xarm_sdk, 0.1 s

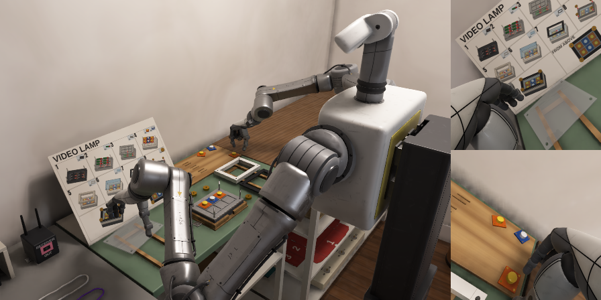R 697 -352 56, 0 0 -100, 100 -3 0, 21, tips 14 24 134, 16 77 135, 7 47 80, -11 43 71. L 542 348 123, 0 0 -100, -100 0 0, 104, tips 8 20 127, 25 -123 129, 7 -122 130, -12 -123 125. Base. Camera -246 914 830, 56 -70 -45, -78 -63 1
right.set_servo_cartesian([697.4, -352.2, 55.5, 179.9, -0.1, 88.3])
right.set_gripper_position(175)
right.move_thumb(14.3, 24.4, 134.1)
right.move_index(16.2, 77.3, 135.4)
right.move_middle(7.1, 46.7, 79.7)
right.move_ring(-10.7, 43.1, 71.5)
left.set_servo_cartesian([541.9, 348.2, 122.6, 179.9, 0.0, -90.3])
left.set_gripper_position(850)
left.move_thumb(7.7, 20.2, 126.8)
left.move_index(25.3, -122.9, 128.6)
left.move_middle(6.8, -122.4, 129.8)
left.move_ring(-11.6, -123.5, 125.2)
base.move(0.0, 0.0, 0.0)

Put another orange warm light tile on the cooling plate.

right.set_servo_cartesian([697.0, -350.8, 54.7, 179.7, 0.0, 88.3])
right.set_gripper_position(174)
right.move_thumb(14.3, 23.8, 134.1)
right.move_index(16.1, 76.8, 135.4)
right.move_middle(7.1, 46.8, 79.9)
right.move_ring(-10.8, 42.8, 70.7)
left.set_servo_cartesian([541.6, 348.5, 122.6, 179.9, 0.0, -90.3])
left.move_thumb(7.2, 20.3, 126.7)
left.move_index(25.3, -123.9, 128.8)
left.move_middle(6.8, -122.0, 129.9)
left.move_ring(-11.5, -124.3, 124.8)
base.move(0.2, 0.0, 0.0)
